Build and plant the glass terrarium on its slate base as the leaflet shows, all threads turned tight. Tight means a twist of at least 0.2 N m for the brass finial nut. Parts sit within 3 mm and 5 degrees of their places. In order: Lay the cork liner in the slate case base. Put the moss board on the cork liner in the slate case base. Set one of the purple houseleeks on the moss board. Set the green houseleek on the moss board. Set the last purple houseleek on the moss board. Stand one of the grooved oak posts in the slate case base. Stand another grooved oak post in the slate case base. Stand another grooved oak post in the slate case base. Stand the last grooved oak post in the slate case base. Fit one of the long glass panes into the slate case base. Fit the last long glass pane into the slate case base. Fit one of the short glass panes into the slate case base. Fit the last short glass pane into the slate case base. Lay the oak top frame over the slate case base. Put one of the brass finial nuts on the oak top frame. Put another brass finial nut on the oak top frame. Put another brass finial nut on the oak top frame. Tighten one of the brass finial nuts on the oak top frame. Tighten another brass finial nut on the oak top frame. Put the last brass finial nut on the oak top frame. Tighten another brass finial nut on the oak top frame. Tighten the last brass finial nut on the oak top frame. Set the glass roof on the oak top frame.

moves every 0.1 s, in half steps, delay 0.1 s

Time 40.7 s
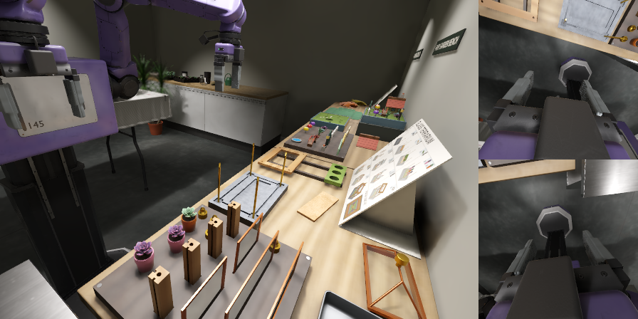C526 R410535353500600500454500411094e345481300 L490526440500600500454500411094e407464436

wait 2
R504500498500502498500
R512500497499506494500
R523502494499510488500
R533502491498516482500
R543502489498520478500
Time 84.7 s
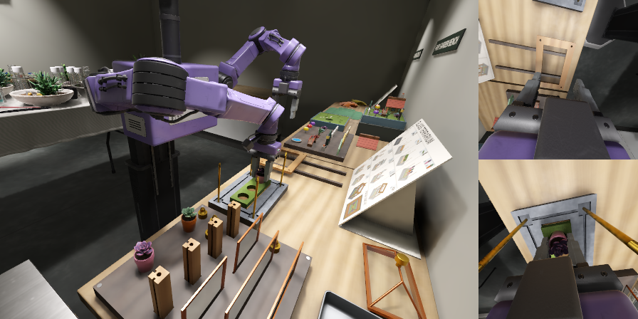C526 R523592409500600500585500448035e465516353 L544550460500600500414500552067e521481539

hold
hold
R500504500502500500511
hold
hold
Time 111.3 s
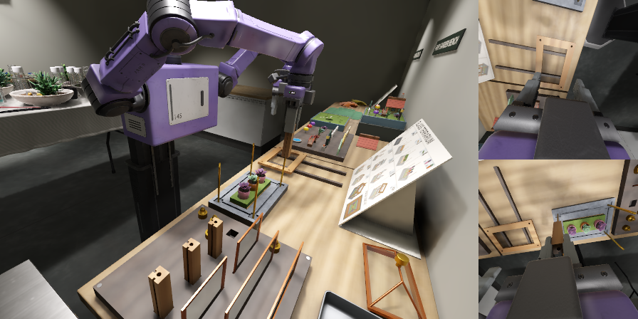C526 R542549411500600500449500414021e466487376 L544550460500600500414500552067e521481539

hold
hold
hold
hold
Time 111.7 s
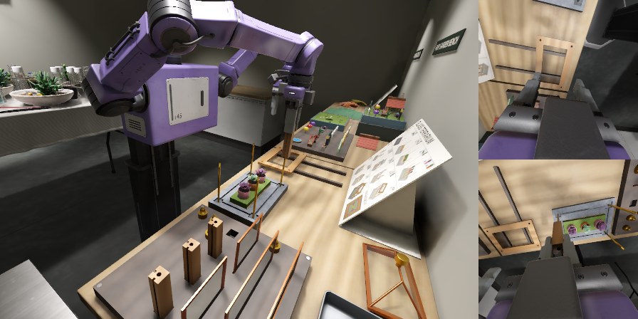C526 R542550411500600500449500414021e466487376 L544550459500600500414500552067e521481539

R498520500e505510492
R498542500e507518489
R498574500e514528485
R500594500e517534488
R500608500e519538488
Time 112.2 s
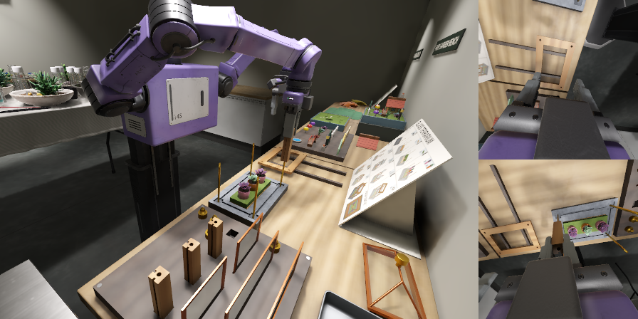C526 R542555411500600500448500414021e467490375 L544550460500600500414500552067e521481539

R500608500e521540490
R500592500e519536492
R500574500
R500552500
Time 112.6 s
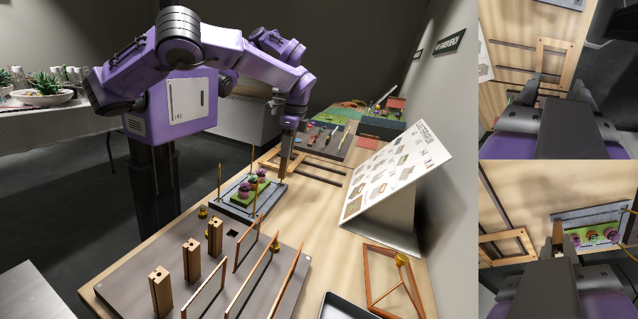C526 R542571411499600500448500414021e470496373 L544550460500600500414500552067e521481539

R498534500
R498520500
hold
R500502500
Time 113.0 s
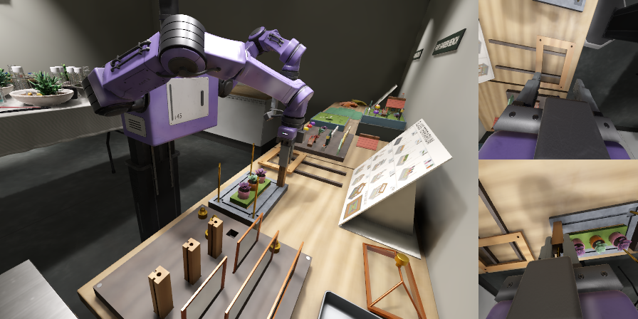C526 R542579411500600500449500414021e471498373 L544550460500600500414500552067e521481539

hold
hold
R500500500500500500513
hold
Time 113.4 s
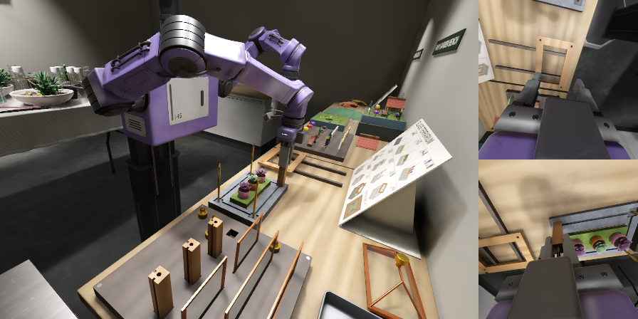C526 R542579411500600500449500414024e471498373 L544550460500600500414500552067e521481539

hold
hold
R500490500
R500472500
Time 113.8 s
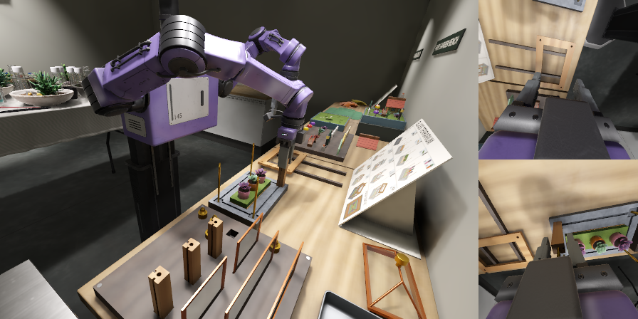C526 R542579411500600500449500414034e471498373 L544550460500600500414500552067e521481539

R497440494
R492402485e473460491
R476386463500500500504e455450473
R455392431e435450449
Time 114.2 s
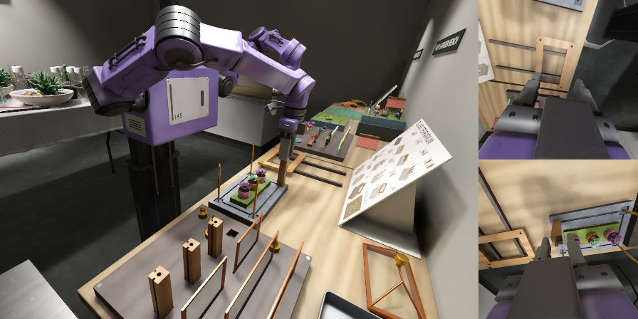C526 R541569410500600500449500414034e469495373 L544550460500600500414500552067e521481539

R434424400e418458425
R421462377e407474410
R412494364e400490403
R410512360e398504405
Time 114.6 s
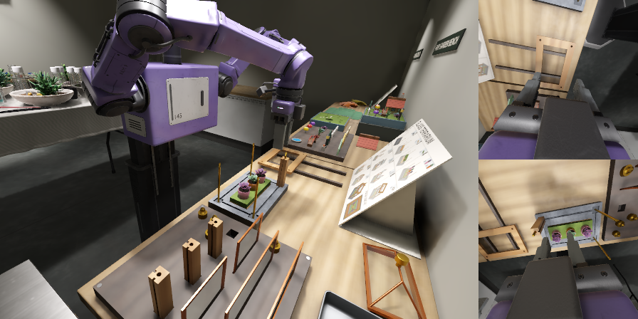C526 R532557395501600500448500414038e458488363 L544550460500600500414500552067e521481539

R408520359e393514410
R408522361e392522416
R408524361e390528424
R408524361e389534432
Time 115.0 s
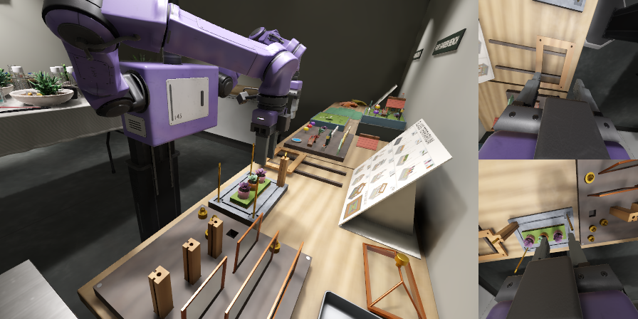C526 R518560373501600500448501414038e441489348 L544550460500600500414500552067e521481539

R408526359e388540442
R408526359e389546450
R412536366e396554457
R417552374e407560464
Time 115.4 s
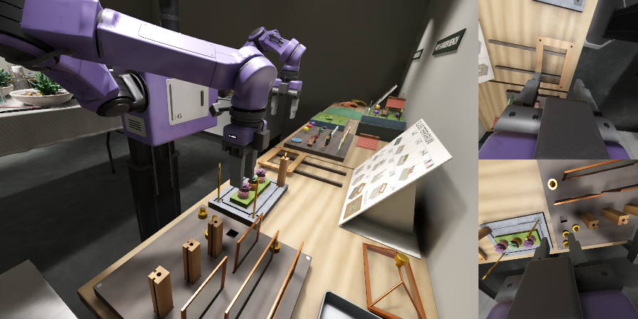C526 R503563351501600501448501414038e423495338 L544550459500600500414500552067e521481539

R432576400e431560470
R455592435
R477590467
R491570487
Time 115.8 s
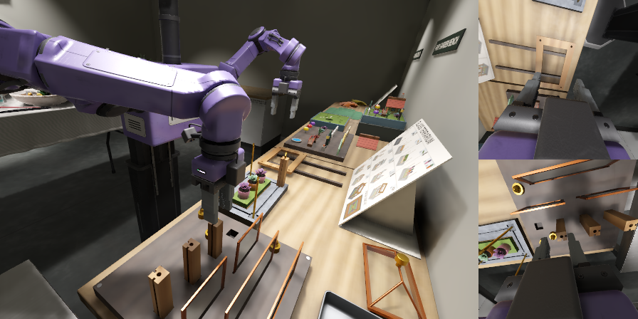C526 R493574336500600501449501414038e411504333 L544549459500600500414500552067e521481539

R498544496
R498524500
hold
R498506500
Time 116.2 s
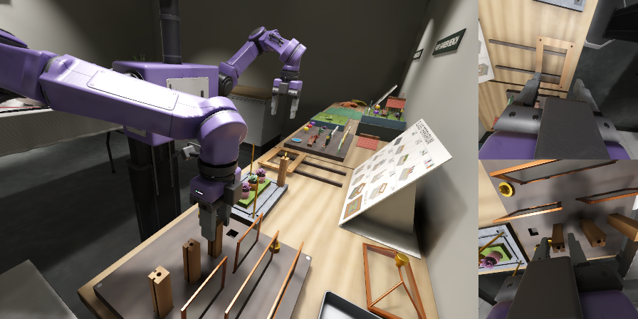C526 R493582335500600500449500414038e411507332 L544550460500600500414500552067e521481539

hold
hold
hold
R500500500500500500462
hold
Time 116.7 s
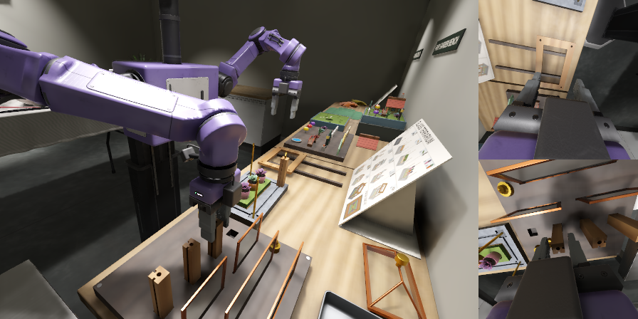C526 R493582335500600500449500414038e411507332 L544550460500600500414500552067e521481539

hold
hold
R500494500
R500468500
R502438502500498500500
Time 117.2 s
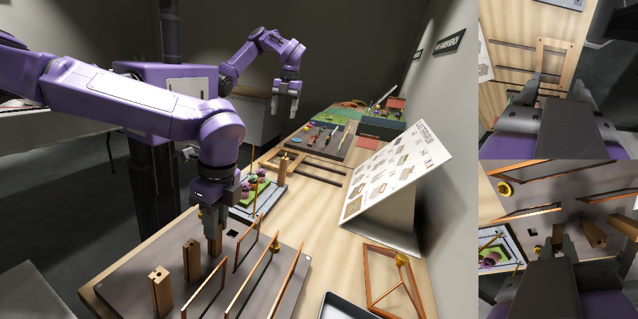C526 R493582335500600500449500414021e411507332 L544550460500600500414500552067e521481539

R502412514500482500500e491480507
R507400533500462500500e497474510
R515402568500446500500e513468513
R525410601500436500500e530456519
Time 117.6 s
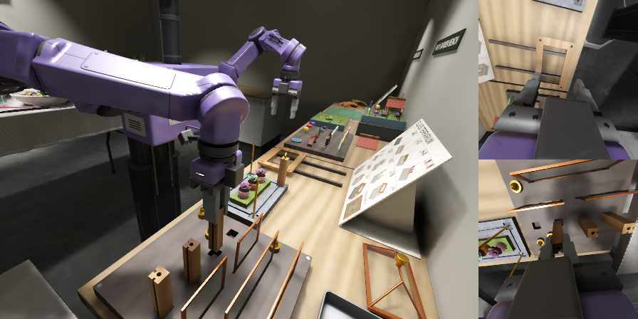C526 R493571337500600500455500411021e410504333 L544550459500600500414500552067e521481539

R532422630500434500500e548450523
R537434645500436500500e560450527
R538442651500438500500e569450532
R538448653500438500500e576454538
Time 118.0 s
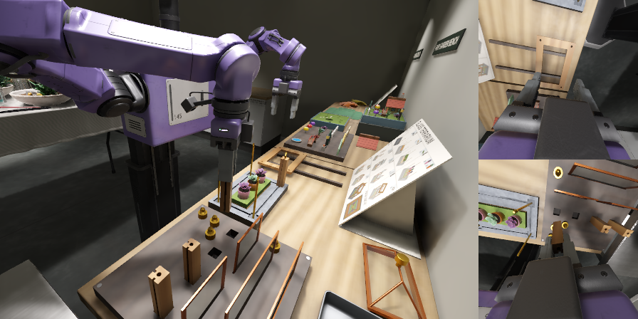C526 R498558354500600500488500401021e416497336 L544550459500600500414500552067e521481539

R538450653502438500500e580456543
R538450655502438500500e583458549
R538448655502438500500e587460556
R538448655502438500500e588464564
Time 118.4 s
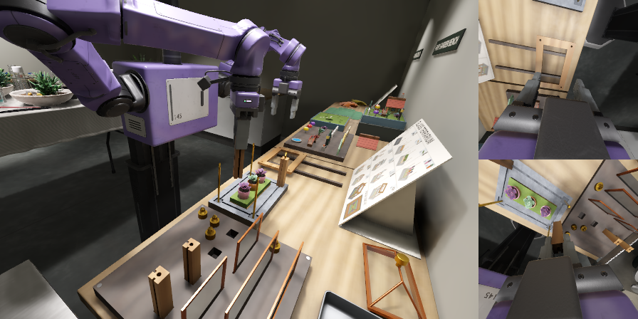C526 R504549378500600499522499402021e428489342 L544550459500600500414500552067e521481539

R538448655502438500500e589470570
R538448655502438500500e588474578
R540452655502438498500e590480584
R538460651500438498500e587490586
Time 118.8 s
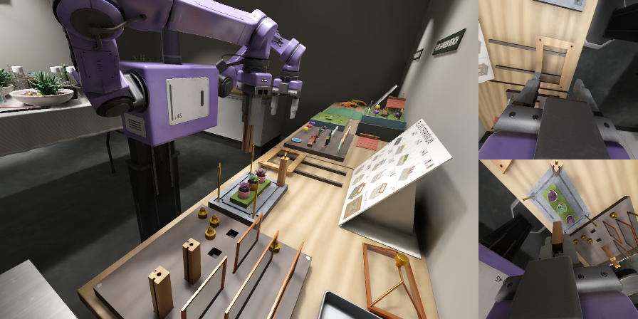C526 R510541402499600499553500415021e442484353 L544550460500600500414500552067e521481539

R531492626502438498500
R524526595502442498500
R514546556502456500500
R507542525502472498500
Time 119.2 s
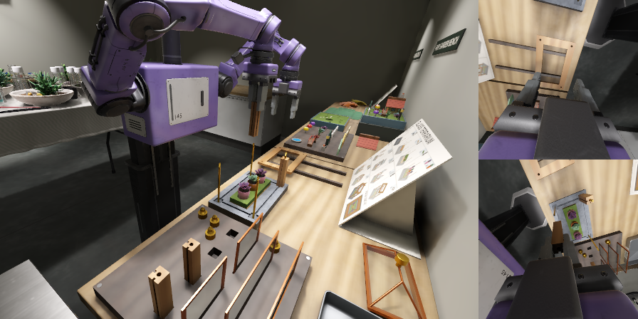C526 R515538424500600499578500438021e455484365 L544550460500600500414500552067e521481539

R503530506
hold
R500508500500498500500
hold
